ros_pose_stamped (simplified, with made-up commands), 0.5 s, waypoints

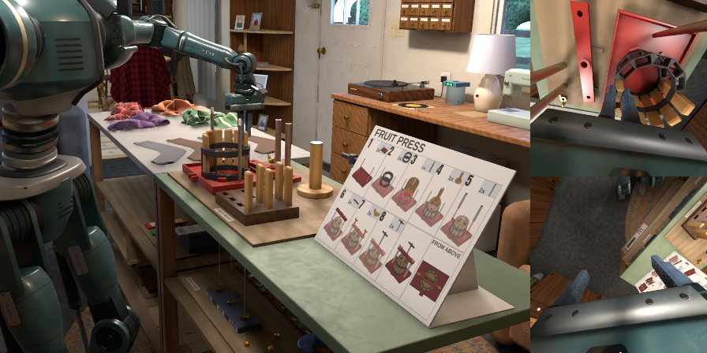R 381 -249 520, 0 0 -100, 0 100 0, 110. L 322 551 155, 0 1 -100, -77 -64 0, 11. Base. Camera 797 -1127 519, -23 93 -28, 97 24 1
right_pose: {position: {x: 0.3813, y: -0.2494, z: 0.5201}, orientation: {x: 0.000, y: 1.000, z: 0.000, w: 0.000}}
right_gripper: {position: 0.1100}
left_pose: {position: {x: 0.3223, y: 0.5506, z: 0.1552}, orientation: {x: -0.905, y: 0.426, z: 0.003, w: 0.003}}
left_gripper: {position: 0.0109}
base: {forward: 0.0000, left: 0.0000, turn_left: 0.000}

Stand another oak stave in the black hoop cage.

right_pose: {position: {x: 0.3815, y: -0.2496, z: 0.5199}, orientation: {x: 0.000, y: 1.000, z: 0.000, w: 0.000}}
left_pose: {position: {x: 0.3225, y: 0.5496, z: 0.1550}, orientation: {x: -0.905, y: 0.426, z: 0.003, w: 0.003}}
left_gripper: {position: 0.0239}
